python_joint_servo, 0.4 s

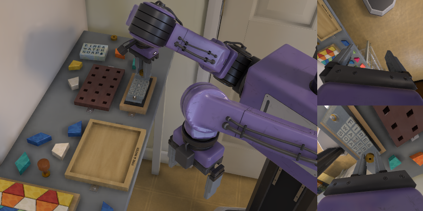R joints 129 15 -84 128 85 -66 58, 106 -575 64, 0 0 -100, 10 -99 0, 26. L joints 132 5 76 82 99 108 -143, 419 -68 279, 0 0 -100, 0 100 0, 94. Torso joints 727. Camera 821 213 973, -50 -49 -71, -73 68 5
right.servo_j([2.245, 0.270, -1.474, 2.232, 1.481, -1.145, 1.004])
right.gripper.move(0.026)
left.servo_j([2.312, 0.086, 1.334, 1.426, 1.719, 1.884, -2.502])
left.gripper.move(0.094)
torso.move(0.727)

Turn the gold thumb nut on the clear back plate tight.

right.servo_j([2.217, 0.267, -1.473, 2.232, 1.509, -1.166, 1.963])
right.gripper.move(0.021)
left.servo_j([2.311, 0.086, 1.333, 1.426, 1.719, 1.882, -2.501])
